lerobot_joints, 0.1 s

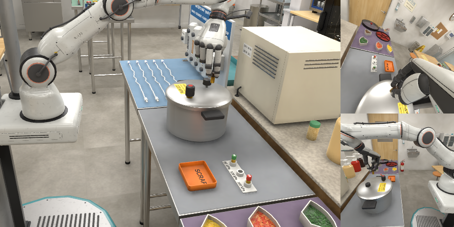R joints -11 47 45 -84 141 70, 707 8 284, 2 1 -100, -47 -88 -1, 5, tips 22 53 177, 35 76 178, 9 82 178, -14 61 80, -31 59 72. Torso joints 521. Base. Camera 333 -1186 735, 15 87 -46, 99 -15 5
{"j1.pos": -11.0, "j2.pos": 47.0, "j3.pos": 45.3, "j4.pos": -84.1, "j5.pos": 140.8, "j6.pos": 70.0, "grip.pos": 3, "thumb_x.pos": 21.8, "thumb_y.pos": 52.9, "thumb_z.pos": 176.6, "index_x.pos": 34.6, "index_y.pos": 76.0, "index_z.pos": 178.1, "middle_x.pos": 8.9, "middle_y.pos": 81.8, "middle_z.pos": 177.8, "ring_x.pos": -14.3, "ring_y.pos": 61.0, "ring_z.pos": 79.7, "little_x.pos": -30.9, "little_y.pos": 59.0, "little_z.pos": 72.3, "t1.pos": 521.3, "forward.pos": 0.0, "left.pos": 0.0, "turn_left.pos": 0.0}

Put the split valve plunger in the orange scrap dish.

{"j1.pos": -8.5, "j2.pos": 47.0, "j3.pos": 44.1, "j4.pos": -87.6, "j5.pos": 146.4, "j6.pos": 67.2, "grip.pos": 0, "thumb_x.pos": 22.8, "thumb_y.pos": 64.9, "thumb_z.pos": 172.6, "index_x.pos": 32.7, "index_y.pos": 70.1, "index_z.pos": 176.1, "middle_x.pos": 8.1, "middle_y.pos": 74.9, "middle_z.pos": 174.9, "ring_x.pos": -14.4, "ring_y.pos": 61.7, "ring_z.pos": 79.3, "little_x.pos": -30.2, "little_y.pos": 58.6, "little_z.pos": 72.8, "t1.pos": 521.3, "forward.pos": 0.0, "left.pos": 0.1, "turn_left.pos": 0.0}
